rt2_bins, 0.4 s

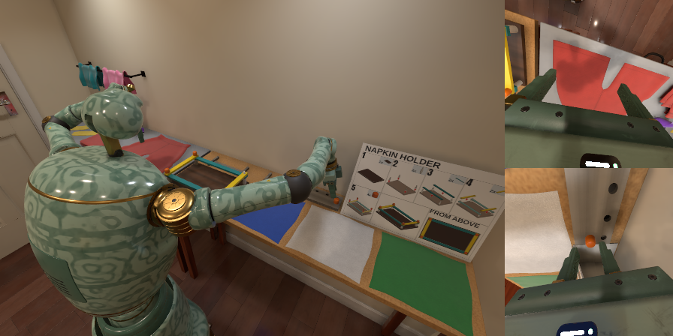R 622 -570 72, 6 -33 -94, 99 17 1, 36. L 433 355 190, 0 0 -100, 0 100 0, 110. Base. Camera -167 -610 687, 73 39 -57, 47 -88 0

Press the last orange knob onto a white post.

0 129 123 125 128 128 124 172 128 128 128 128 128 128 0 128 128 128
